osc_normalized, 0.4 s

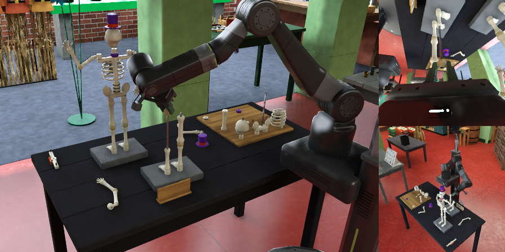R 392 474 290, 25 -55 -80, 91 41 0, 22. Base. Camera -631 1096 814, 74 -52 -44, -56 -83 3

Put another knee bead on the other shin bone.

[0.001, 0.002, -0.225, -0.013, 0.007, 0.000, 1.00, 0.000, 0.000, 0.000]
